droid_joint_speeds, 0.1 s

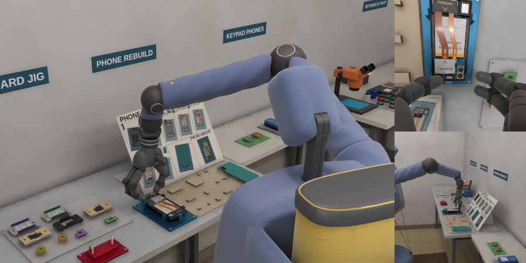R joints 114 6 -112 90 -64 26 64, 758 158 52, -4 10 -99, -37 92 11, 60, tips 0 -45 166, 15 38 167, -15 38 166. Torso joints 463. Base. Camera -699 555 935, 85 -34 -40, -37 -93 1

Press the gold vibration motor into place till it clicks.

[0.01, -0.01, 0.01, -0.01, -0.01, 0.01, 0.01, 0.66, 0.000, 0.010, -0.005, 0.000, 0.000, 0.000, 0.000, 0.000, 0.000, 0.000, 0.000, 0.000, 0.00]
